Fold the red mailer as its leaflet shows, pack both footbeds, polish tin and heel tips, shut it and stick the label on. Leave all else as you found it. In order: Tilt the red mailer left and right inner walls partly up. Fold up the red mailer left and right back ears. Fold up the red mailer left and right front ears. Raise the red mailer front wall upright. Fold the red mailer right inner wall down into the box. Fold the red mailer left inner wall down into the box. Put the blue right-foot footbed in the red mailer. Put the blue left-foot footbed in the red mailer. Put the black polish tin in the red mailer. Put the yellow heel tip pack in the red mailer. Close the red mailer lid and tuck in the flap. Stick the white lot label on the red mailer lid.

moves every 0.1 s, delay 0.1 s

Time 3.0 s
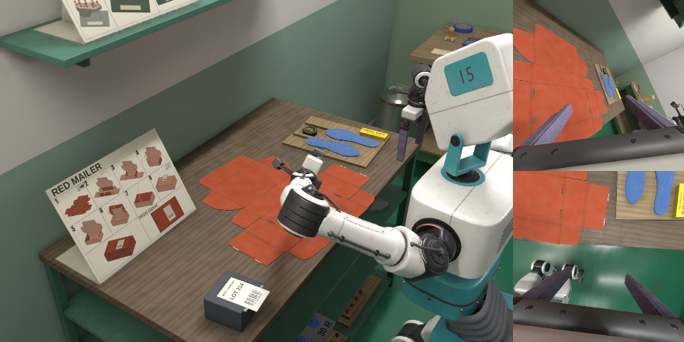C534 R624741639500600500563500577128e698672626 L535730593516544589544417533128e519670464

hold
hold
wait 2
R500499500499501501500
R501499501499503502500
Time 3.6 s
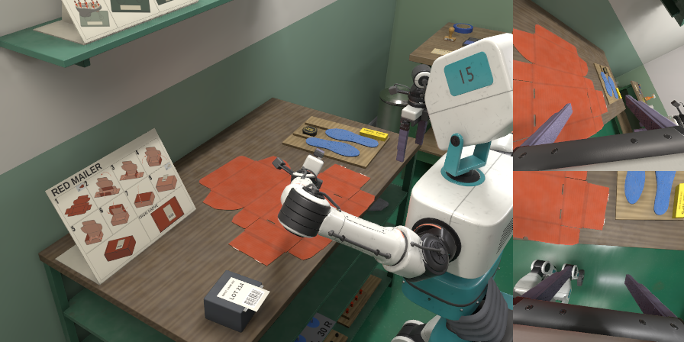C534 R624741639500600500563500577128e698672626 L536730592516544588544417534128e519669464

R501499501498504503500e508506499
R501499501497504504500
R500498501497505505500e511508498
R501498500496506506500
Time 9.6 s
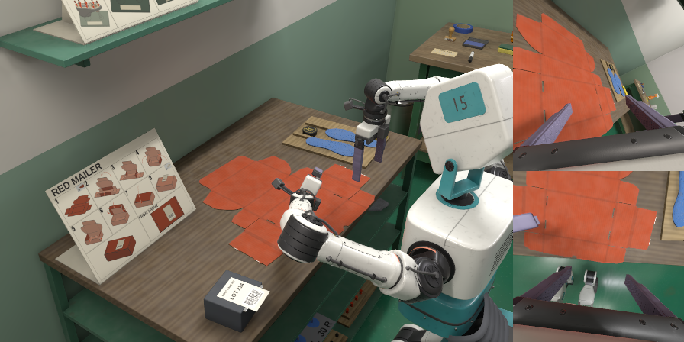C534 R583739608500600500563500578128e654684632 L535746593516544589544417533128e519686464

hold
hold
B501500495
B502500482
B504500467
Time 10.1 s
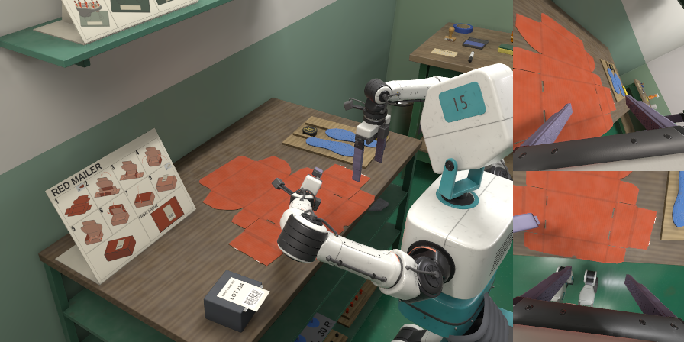C534 R584739609500600500564500577128e654684632 L536747593516544588544417533128e519686465

R501500501 L501501501500501500500 B506500452
R501500501 L501500501 B508500441
L501500501 B509499434
R501500500 B510499430
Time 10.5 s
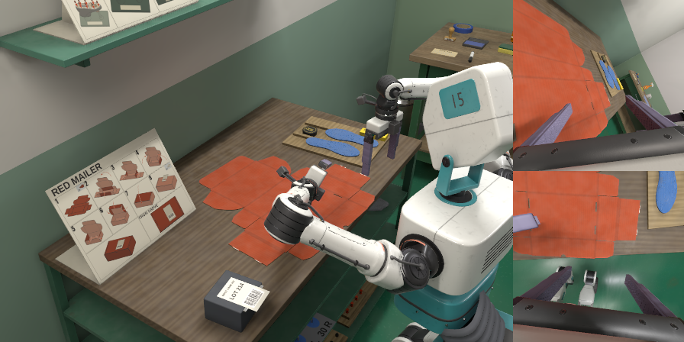C534 R595739616500600500573500568128e668684630 L546747607528544585549417527128e512686483

B509499430
B509500434
B507500443
B506500454
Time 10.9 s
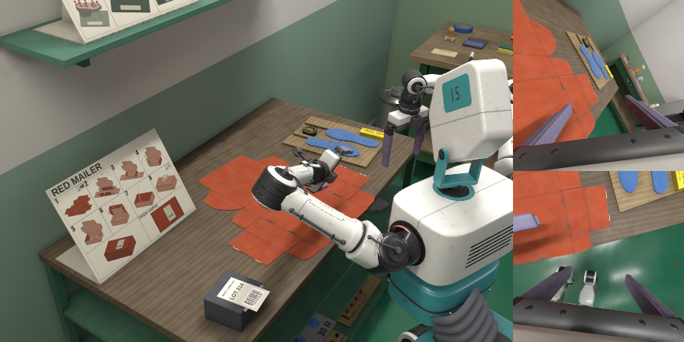C534 R615739625500600500586500551128e689684623 L565747626546544577553417516128e506686512

B504500468
R499500500 L499500499 B502500483
R498500500 L498500499 B501500500
B503500516
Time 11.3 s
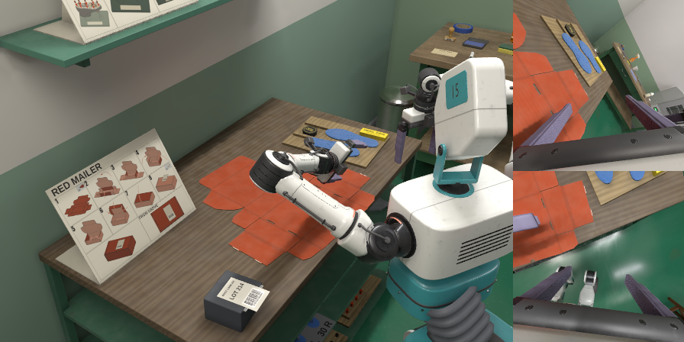C534 R625739628500600500591500542128e699684618 L576747634553544572554417510128e505686526

B506500530
L499501500 B509500543
R499500500 B512500554
L499500499500499500500 B513501563
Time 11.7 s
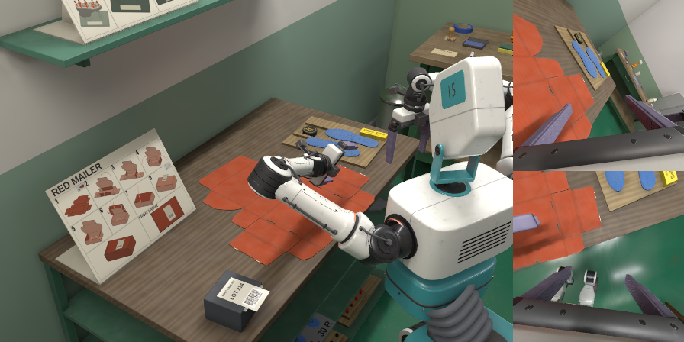C534 R615739629500600500587500549128e689684625 L565747631547544576553417515128e503686518

B514501569
B515501573
L499500500 B515501573
R499501500 B515501570
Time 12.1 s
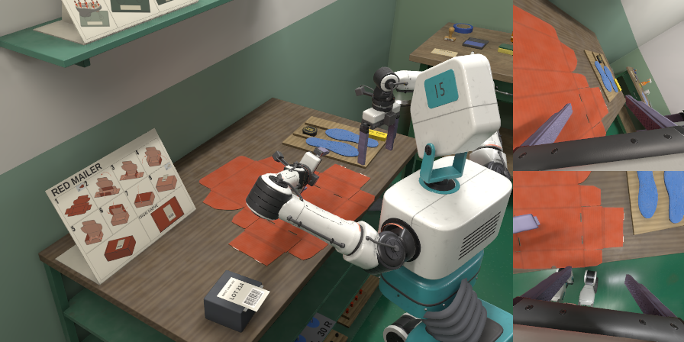C534 R590739629500600500575500566128e663684641 L540747621530544585549417526128e503686497

B513501564
R500500500 B511500555
B509500544
L501500501 B506500531
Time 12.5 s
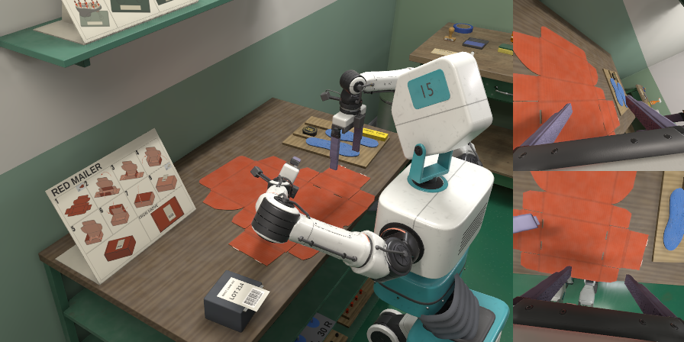C534 R566739624500600500561500579128e635684650 L519747607513544589543417535128e507686478

R501500501 L501500501 B503500517
R502500501 L502500501
hold
L500500501
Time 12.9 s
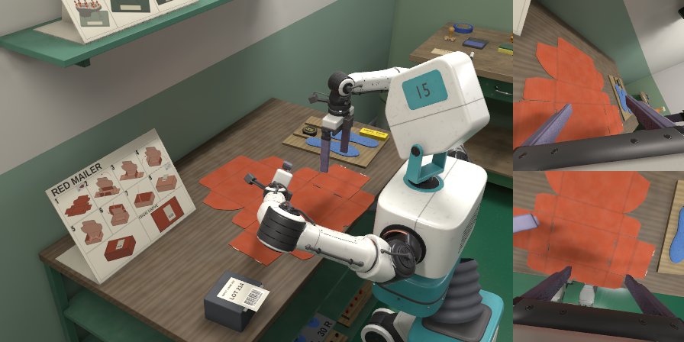C534 R559739622500600500556500583128e627684652 L513747602507544590541417537128e509686473

hold
hold
L500500500500501500500
hold
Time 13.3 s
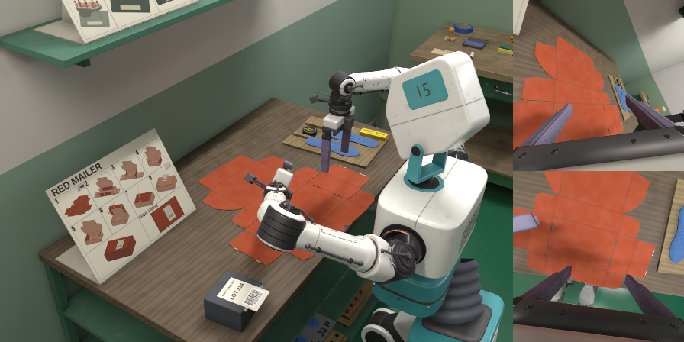C534 R559739622500600500556500583128e627684652 L513747602507544590541417537128e509686473

hold
hold
R501501502 L499500498500497498500
R502502503 L498501496499493495500
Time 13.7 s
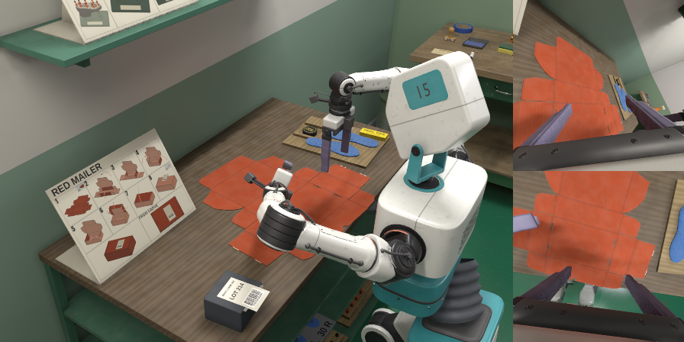C534 R559739622500600500556500583128e627684652 L513747602508544590541417537128e509686473

R503503505 L498501494498488493500
R503503507500501500500 L498501493498485491500
R503503508 L497502493498484491500
R503504508500501500500 L496502492498484491500
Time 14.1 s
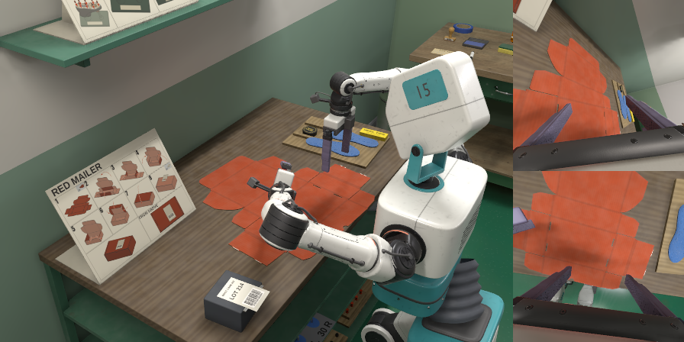C534 R560740624500600500556500583128e629685653 L513747600498546589526414544128e510684472

R504504507 L497502492498484490500
R504503507 L497502492498484490500
R503503508500501500500 L497502492498484490500
R503504508 L497502493498484490500e499500502
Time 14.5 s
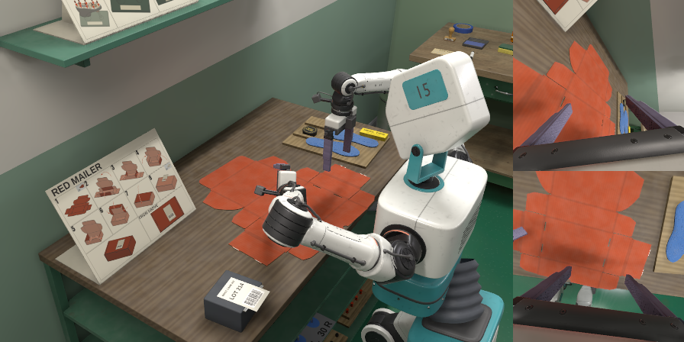C534 R562742628500600500557500582128e631687655 L511748596484549585502414550128e512681472

R503504508 L497502493498484490500e495507501
R503503507500501500500 L497503492498484490500e496505503
R503503507 L497502492498484491500
R504504508 L497502492498484491500
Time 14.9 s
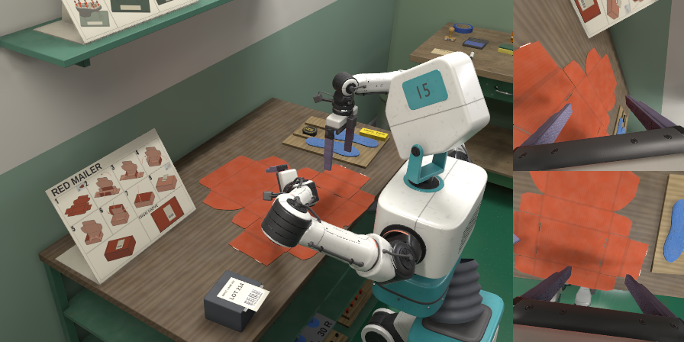C534 R563744631500600500558500581128e633689656 L510749593472555578476417550128e511682473

R504504508500501500500 L496502492498484490500
R503504507 L496502492498484490500
R503504507 L497501492498484490500
R503504508 L497502493498484490500
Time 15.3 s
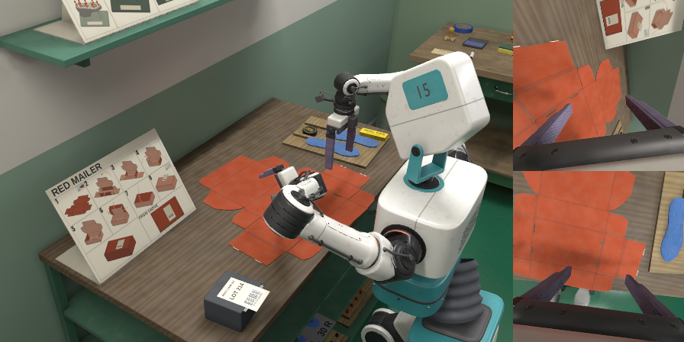C534 R565745634500600500559500581128e636690657 L508750589462562568453424544128e513679476

R504503508500501500500 L497502493498485490500
R504503507 L497502492498485491500e507490510
R503503507500501500500 L497501492498484491500
R503504508 L497502492497484490500
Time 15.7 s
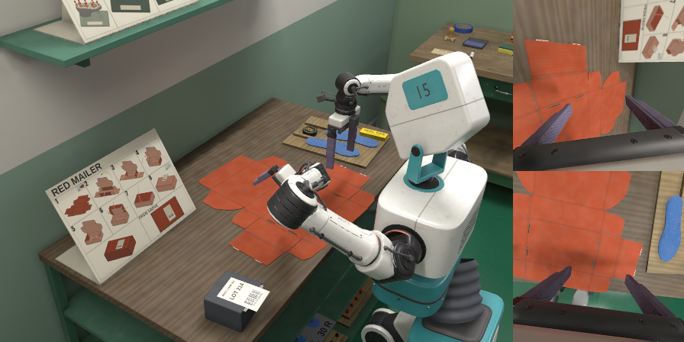C534 R566747637500600500560500580128e638692658 L507751586458570557433433532128e515675480

R503504508 L496503492498484490500
R503503507500501500500e505500500 L496502492498484490500
R504503507 L497502492498484490500
R504503508 L497502492498484490500
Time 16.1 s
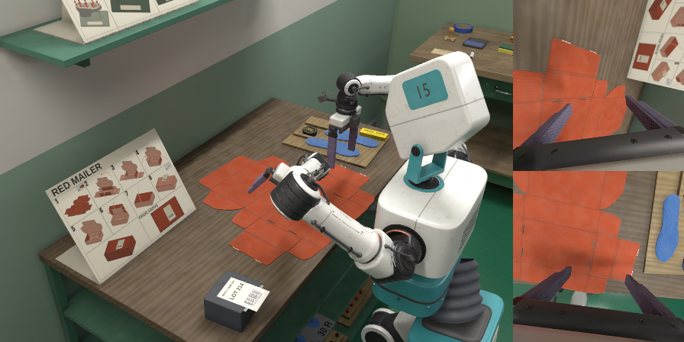C534 R568748641500600500561500579128e640693659 L505752582456579544418446516128e517673484

R503504508 L497502492498484490500
R503504508501501500500 L497502492498484490500
R503504507 L497502492498484491500e502497508
R504504507500501500500 L497502493497484491500e501498509
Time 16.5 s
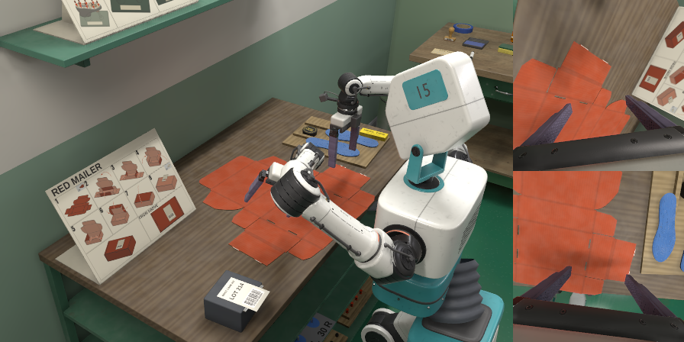C534 R569750644500600500561500579128e642695659 L504752579460586531409459496128e517673487

R504503508 L496502492498484490500e500500507
R503503508500501500500 L496502492498484490500
R503503507 L497502492498484490500
R503504508 L497502492498485490500
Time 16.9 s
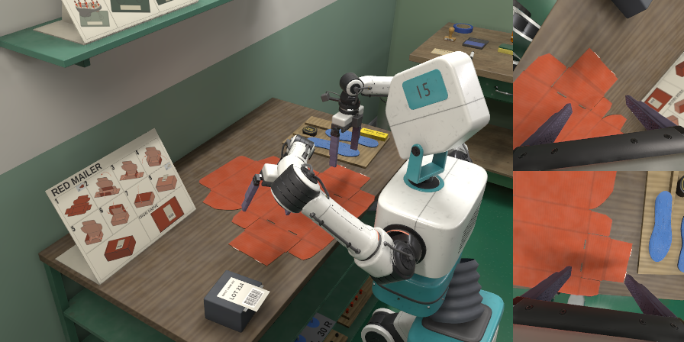C534 R571751647499600500562500578128e644696660 L502753575467593519407472474128e517673490

R503504508500501499500 L496502492498485491500
R504504507 L497502492498484491500
R504504507500501500500 L497503492498484490500
R504504508 L497502492498484490500
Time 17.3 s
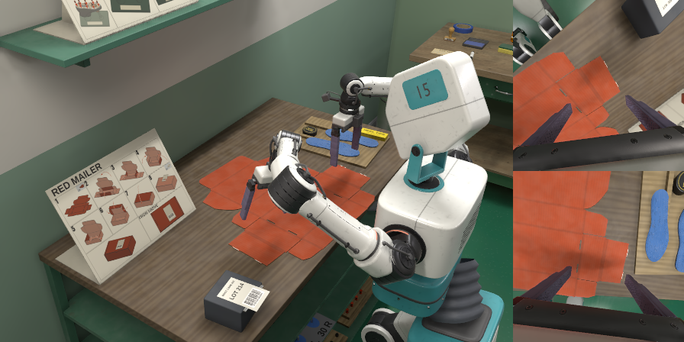C534 R572753651500600500563500577128e646698661 L501754572478597510413485453128e515675491

R503503508 L497502492498484490500e498503503
R503503507500501500500 L497502492498484490500
R503503506 L497501493498486491500
R502503506 L497501494498488493500
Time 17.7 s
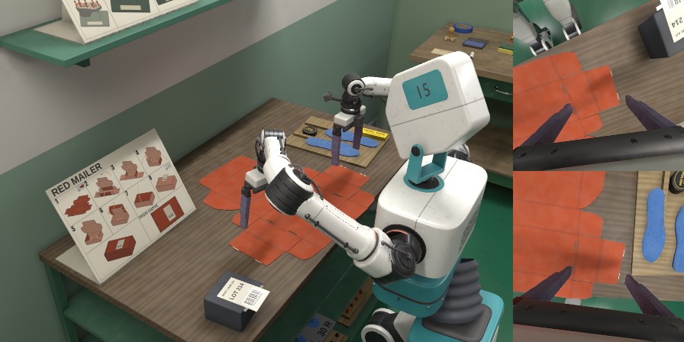C534 R574755654500600500564500577128e648700661 L500755568492600503425496434128e513677492

R502502505 L498501495499492495500
L499501497499495497500
hold
L500501500500499500500
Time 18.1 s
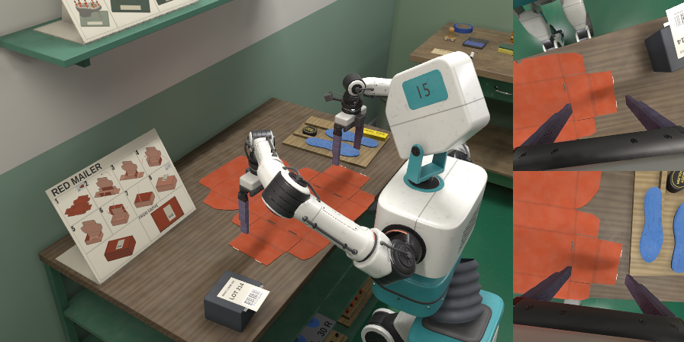C534 R575755656500600500564500577128e649701661 L499755566500600500435500424128e512679493

hold
hold
R502506504500500500485 L497506498500500500485
R505514509499500501460 L494514496501500499460
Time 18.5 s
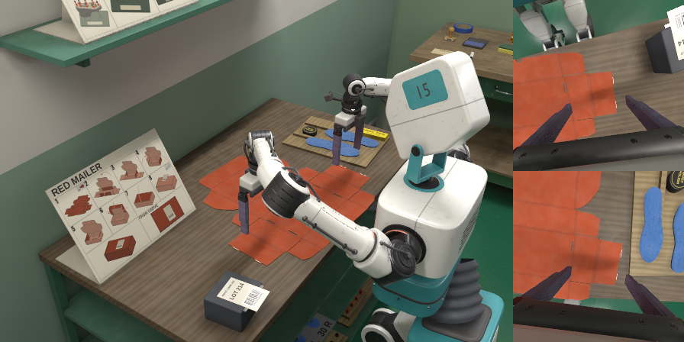C534 R575755656500600500564500577128e649700661 L499756566500600500436500424128e512679493

R509522514498500502460 L491523492502500498460
R511527518498500502460 L489528490502500498460e486521487
R511531517498500501460 L489531491502500498460
R509532515498500501472 L491533493502500499461
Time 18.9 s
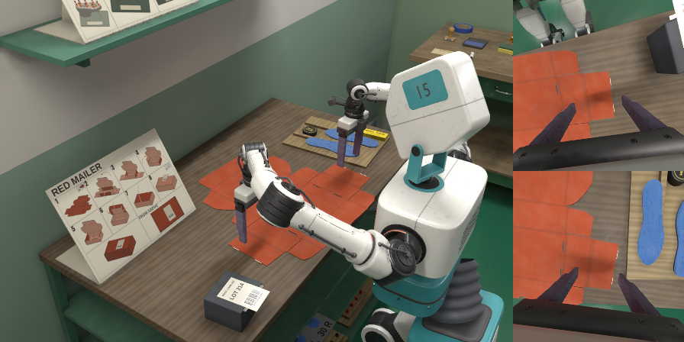C534 R578764661498600498564503576088e654706662 L495764563502600502436503424099e508685489

R506531509e509509500 L495530496
R503527504 L498526498
R500519501 L499519499
R499513500 L500511501
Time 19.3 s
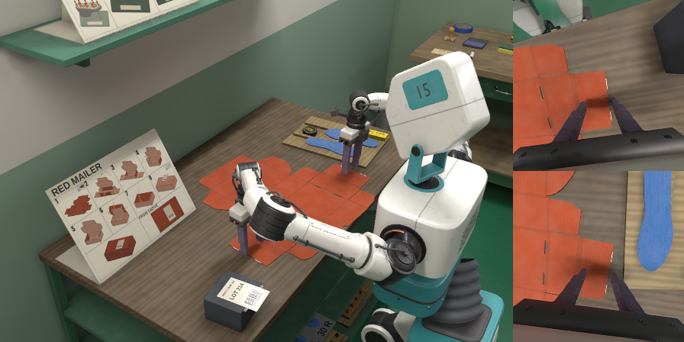C534 R581777666497600496564505576060e658711663 L493777561503600504436505424060e504692487

R498506497 L502504503e496508501
R496501495 L505502505e496508502
R494501493 L505502506
R494501493 L507501507
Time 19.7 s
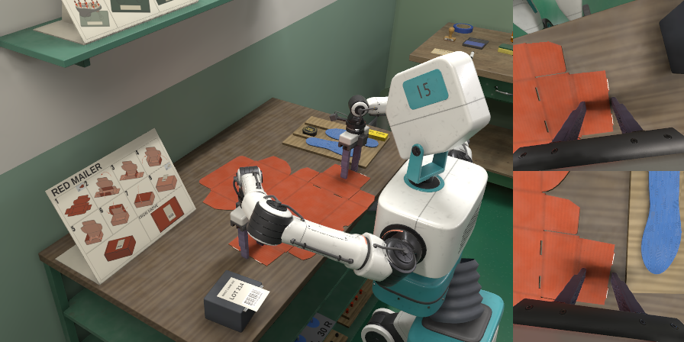C534 R580780665497600496564505576060e657711663 L493780562503600503436504424061e503694488

R496501493 L507501502
R496501492499498501500 L509501498501499499500
R495501489499497501500 L513501491501497498500
R494501486498496501500 L517501484501496498500
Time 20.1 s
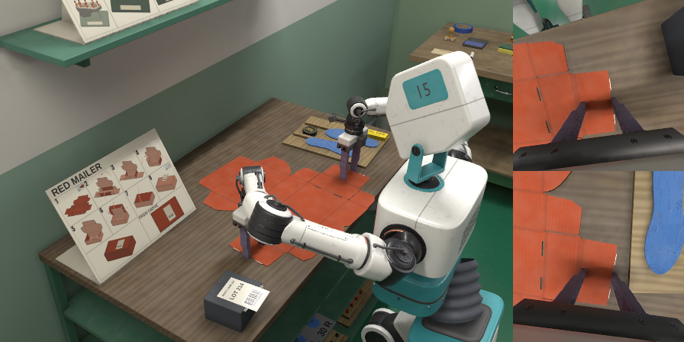C534 R580780664498600497564504577062e656711663 L495780561502600503436503423062e503694487

R494501484498495501500 L520501479502495499500
R494501483498494501500 L521501479501495499500
R495501485499495501500 L518501484501496498500e505497482
R496500489499497501500 L513501491501498498500
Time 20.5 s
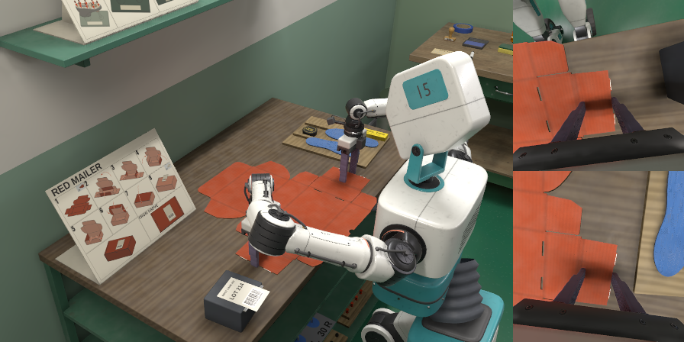C534 R578780659498600497559504581062e655710663 L501780552501600503442504419062e504693477

R496497492498498501500 L509498497
R496493493 L506494501
R496488494 L504488505
R496485493 L504484507
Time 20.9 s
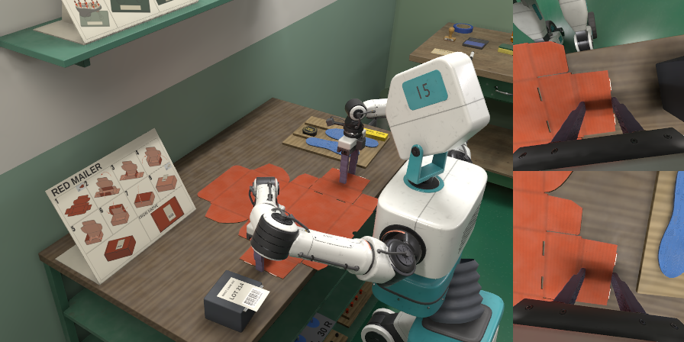C534 R578779658498600497556503583062e654710663 L503779548502600503444503417063e506692473

R494483491497500502500 L506482509503500498500
R493481489496500503500 L508481510504500497500
R491480487495500504507 L509481513505500496507
R490482485494499504500e499494499 L511482516506500496500
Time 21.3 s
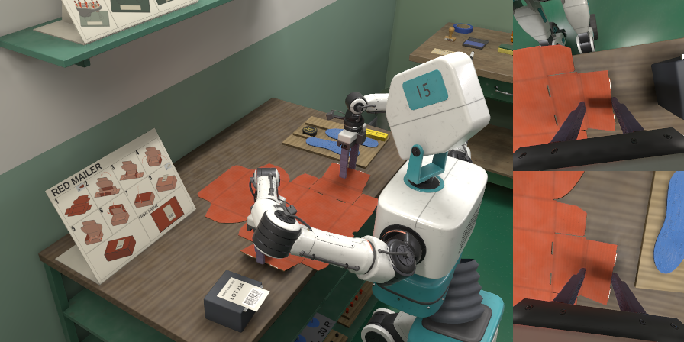C534 R577772656497600496557505582063e654708663 L504772549502600504444504417063e507690473

R488485482494499504500e497493499 L513484519507500496500
R486488479494499504500e495494499 L514487521506501496500
R485494477 L515494522505501496500
R485500478496500502500 L515500522
